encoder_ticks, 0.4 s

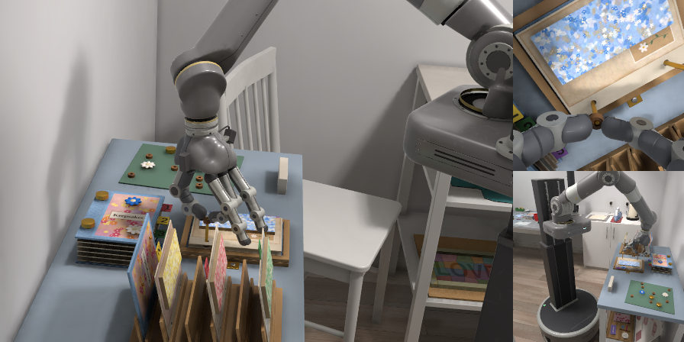R joints -13 55 41 101 -54 54 -126, 423 378 75, -14 -1 -99, -99 -7 14, 8, tips 0 -18 158, 30 100 174, 0 13 160, -30 102 173. Torso joints 830. Base. Camera -428 1441 866, 51 -73 -45, -79 -60 7
1903,2674,2512,3196,1434,2667,615,8,0,-18,158,30,100,174,0,13,160,-30,102,173,830,0,0,2048

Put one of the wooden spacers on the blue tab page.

1885,2714,2487,3185,1419,2631,638,0,0,-15,156,30,101,173,0,9,158,-30,102,173,830,0,0,2048
